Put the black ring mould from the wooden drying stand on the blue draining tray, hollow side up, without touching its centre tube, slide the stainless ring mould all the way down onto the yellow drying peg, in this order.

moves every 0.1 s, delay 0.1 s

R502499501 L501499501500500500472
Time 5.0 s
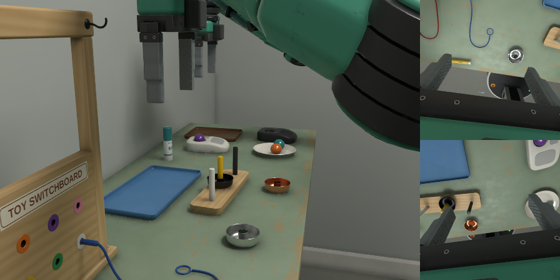C516 R496530516500600500527500596110e569515561 L486526392500600500527500596110e538509324

L503500506
Re499501498 L506502515e496493506
L509506529e494485509
L511509542e491479514
L513512550e488478520
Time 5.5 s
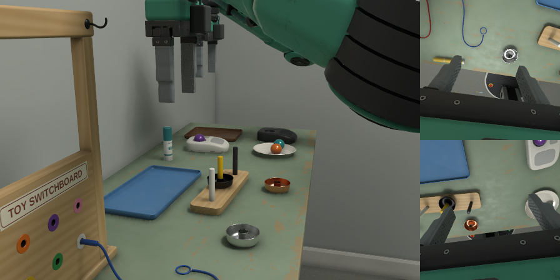C516 R496530516500600500527500596110e569515561 L490529405500600500527501596082e535504327

L514513551e486481525
L514514550
L514515550
L514517549
L514518549
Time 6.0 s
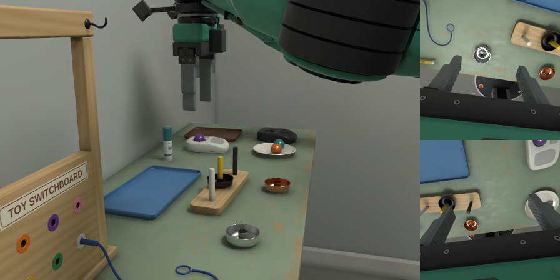C516 R496530516500600500527500596110e569515561 L496537428500600499527501596082e527500342

L514519550
L514520549
L513521547e488506538
L512523545
L511522539
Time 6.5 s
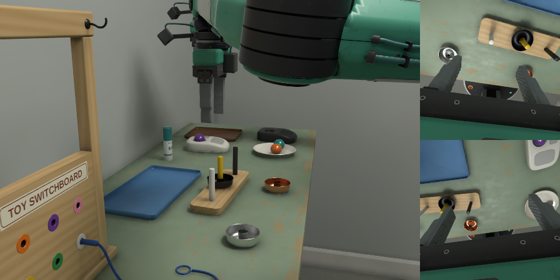C516 R496530516500600500527500596110e569515561 L503549455500600499527501596082e520504362

L508518527
L505511515
R501499499 L503504506
hold
hold
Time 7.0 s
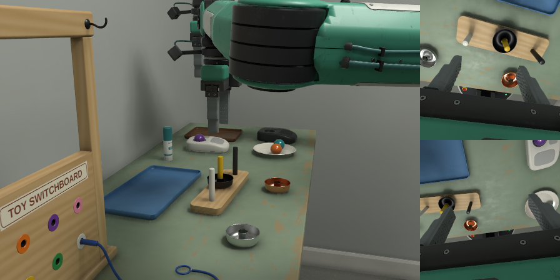C516 R496530516500600500527500596110e569515561 L504553461500600500527500596082e519506369

hold
hold
hold
L502498499
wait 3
L501508506
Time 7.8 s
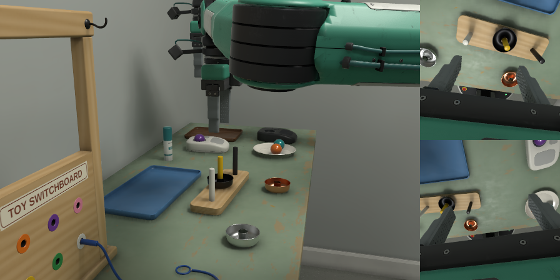C516 R496530516500600500527500596110e569515561 L504553461500600500527500596082e519506369

L501518512
L502532518
L501542520
L502551515
L501552508
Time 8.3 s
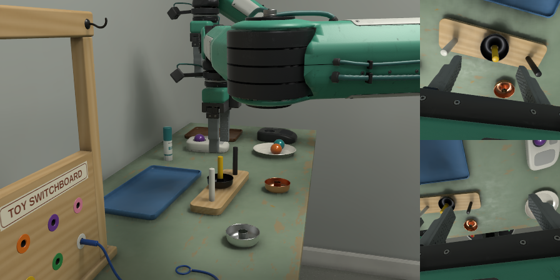C516 R496530517500600500527500596110e569515561 L505571469500600500527500596082e518515376

L501548502
L501538500
L501525500
L501514500
L501505500
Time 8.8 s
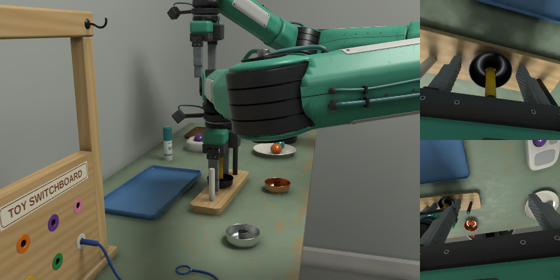C516 R496530516500600500527500596110e569515561 L505589470500600500527500596082e519524378

hold
hold
L501499499500500500472
hold
hold
hold
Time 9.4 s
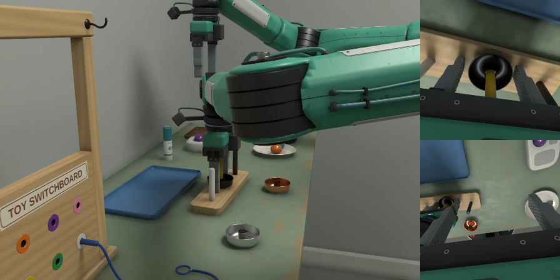C516 R496530516500600500527500596110e569515561 L505589470500600500527500596059e519524377

hold
hold
L501490500
L501480500
L501470500
L501465500
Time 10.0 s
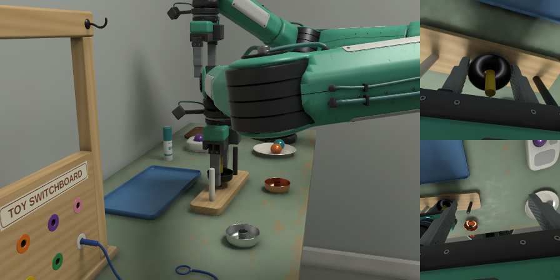C516 R496530516500600500527500596110e569515561 L505582470500600500527500596059e519521377

L501461500
L500461499
L495468498
L487478497
L475492494
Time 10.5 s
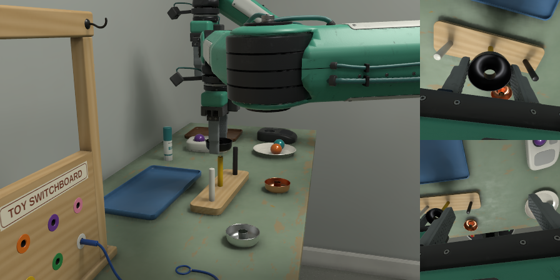C516 R496530516500600500527500596110e569515561 L502566469500600500527500596059e518513377

L464503492
L457512490
L454517489
L455521489
L456524490
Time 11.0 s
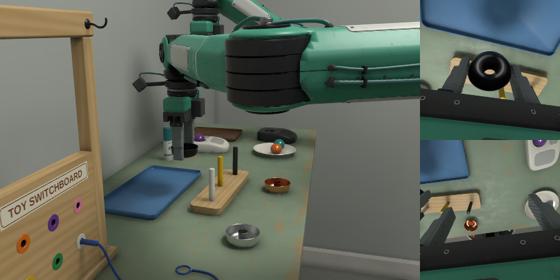C516 R496530516500600500527500596110e569515561 L478573464501600500527500596059e518515379

L457526490
L459525490
L468521492
L479515495
L490507498
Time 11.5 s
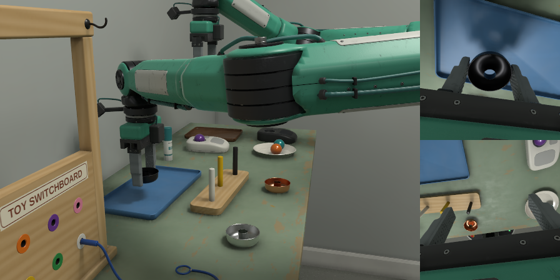C516 R496530516500600500527500596110e569515561 L461584460501600500527500596059e518521386

L497502499
hold
hold
L501509500
L501517500
L502519500
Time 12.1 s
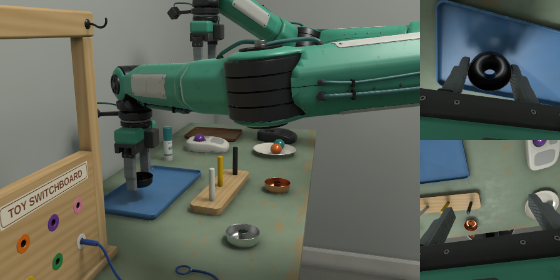C516 R496530516500600500527500596110e569515561 L461587460500600500527500596059e519523387

L501513500
L501508499
L501503499500500501523
hold
L502499500500500500500
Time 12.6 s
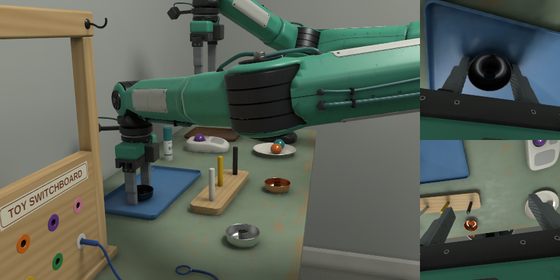C516 R496530516500600500527500596110e569515561 L461593460499600500527500596082e519525387

hold
hold
hold
L501488499
L502477499
L505468495
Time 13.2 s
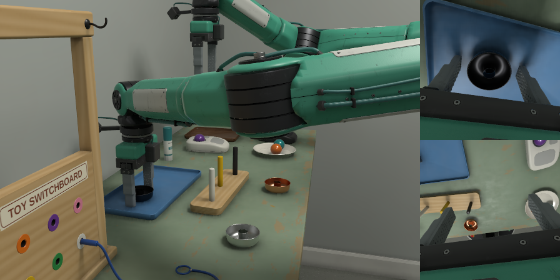C516 R496530516500600500527500596110e569515561 L461590460500600500527500596082e518523386

L511467490
L520469480
L529473472
L535480465
L538486462
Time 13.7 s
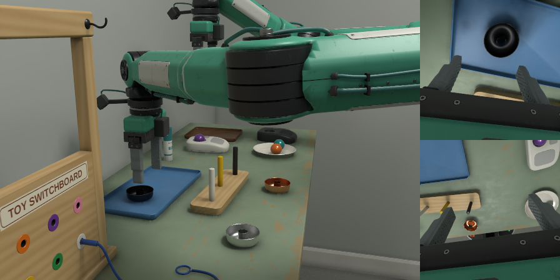C516 R496530516500600500527500596110e569515561 L472574449499600500527500596082e519516368

L539492461
L540495461e513496454
L541498460
L540500461
L540504461
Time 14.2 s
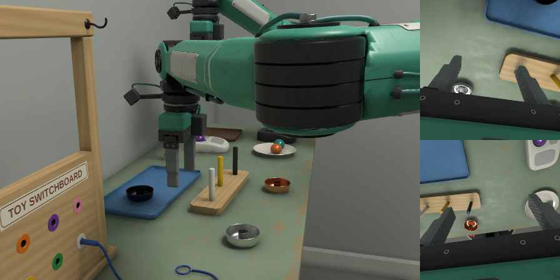C516 R496530516500600500527500596110e569515561 L492572429499600500527500596082e527515342

L540506461
L540508461
L537510464
L530511471
L521510481
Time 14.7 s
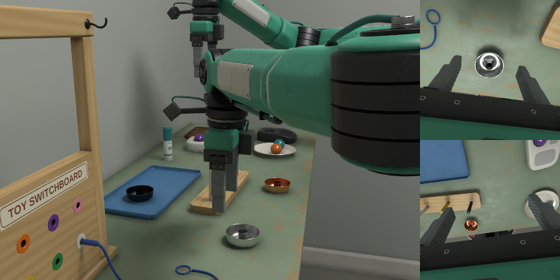C516 R496530516500600500527500596110e569515561 L509576412499600500527500596082e540516322

L511506491
hold
L501499500
hold
L501500501
L501507509
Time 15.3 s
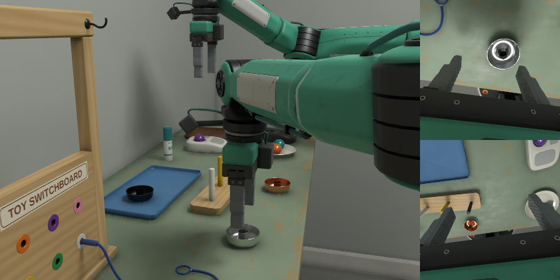C516 R496530516500600500527500596110e569515561 L513578408500600500527500596082e542517319

L502516518
L502527517e488510517
L501534510
L501528504
L501517501
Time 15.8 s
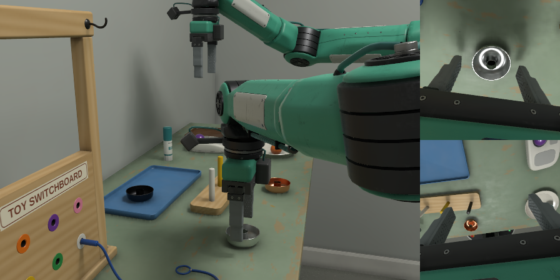C516 R496530516500600500527500596110e569515561 L513590414500600500527500596082e538522325

L501507500
hold
hold
L501499501500500500472
hold
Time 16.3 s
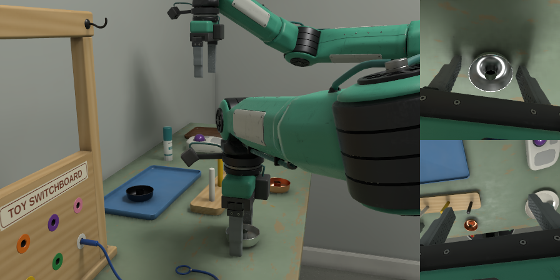C516 R496530516500600500527500596110e569515561 L513594414500600500527500596073e538523325

hold
hold
hold
hold
L501491500
L501481501
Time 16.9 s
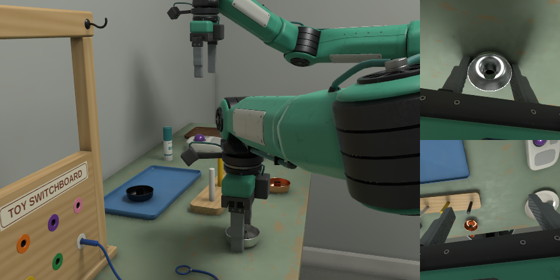C516 R496530516500600500527500596110e569515561 L513592414500600500527500596059e538523325

L501471506
L500465512
L498463523
L496464533
L495469541e476487539
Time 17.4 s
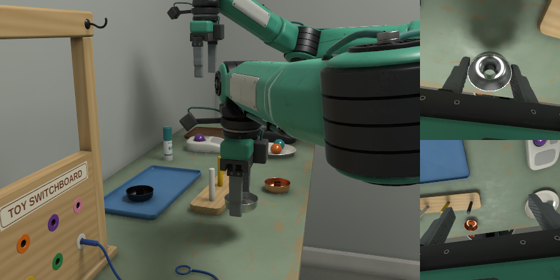C516 R496530516500600500527500596110e569515561 L512576423500600500527500596059e533517332

L494474545
L494479548
L494483549
L494486551
L493489551
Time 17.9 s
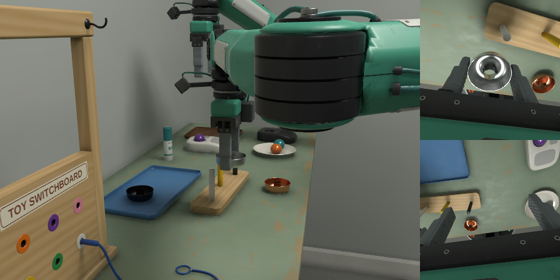C516 R496530516500600500527500596110e569515561 L508566447500600500527500596059e522513355

L493493550
L494497549
L496501539
L497504526
L498503512
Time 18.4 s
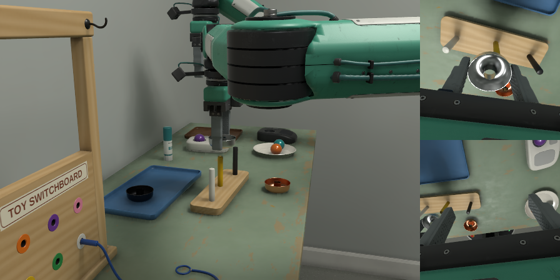C516 R496530517500600500527500596110e569515561 L505566470500600499527500596059e518513376

hold
hold
hold
L501507499
L501515499
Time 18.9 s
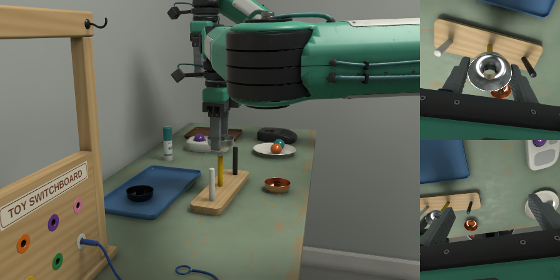C516 R496530516500600500527500596110e569515561 L505567470500600500527500596059e518513377

L501520499
L501521500
L501525500
L501529499
L501531499
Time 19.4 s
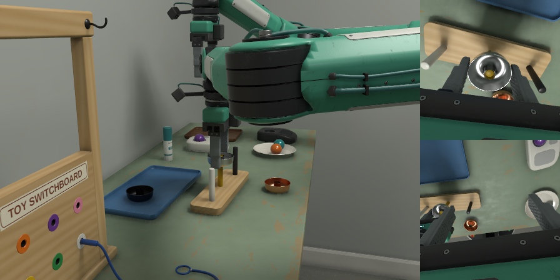C516 R496530516500600500527500596110e569515561 L505580470500600500527500596059e518520377

L500527499
L501520500
L501510500
hold
L501500500
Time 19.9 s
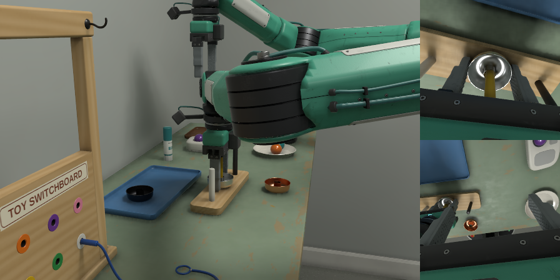C516 R496530516500600500527500596110e569515561 L505589470500600500527500596059e519524378

hold
hold
L501499499500500500523
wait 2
L501499500
L501495500
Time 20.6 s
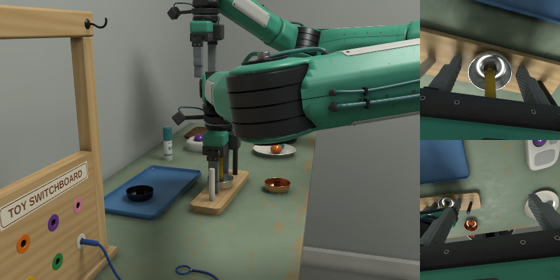C516 R496530516500600500527500596110e569515561 L505589470500600500527500596082e519524377

L501487500
L501475500
L501463500
L501455499
L501453499
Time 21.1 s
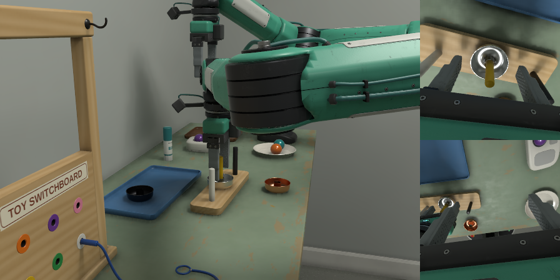C516 R496530516500600500527500596110e569515561 L505577470500600500527500596082e518517377

L501459500
L501469500
L501481500
L501492500
L501498499
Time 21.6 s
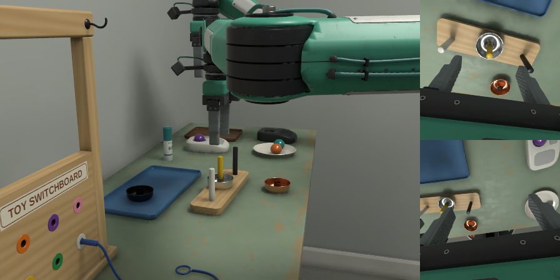C516 R496530516500600500527500596110e569515561 L505561470500600500527500596082e518511377

hold
hold
hold
hold
hold
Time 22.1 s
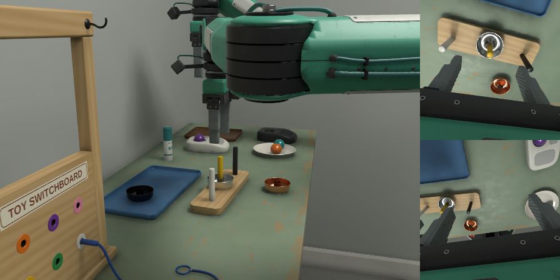C516 R496530516500600500527500596110e569515561 L505561470500600500527500596082e518511377

hold
hold
hold
hold
hold
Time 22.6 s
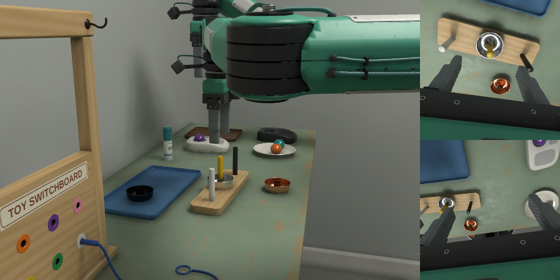C516 R496530516500600500527500596110e569515561 L505561470500600500527500596082e518511377

done
